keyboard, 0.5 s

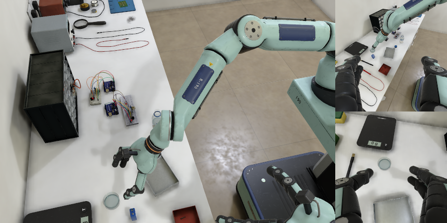R -145 861 410, -56 81 -18, -32 -1 95, 94, tips 0 -59 176, 15 57 178, -15 57 178. L 192 624 248, -56 57 61, 72 -3 69, 152, tips 0 92 177, 15 -91 178, -15 -91 178. Camera 962, 0 78 63, 100 0 0

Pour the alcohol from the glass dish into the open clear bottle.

R> a18 f18 s33 q2 l1
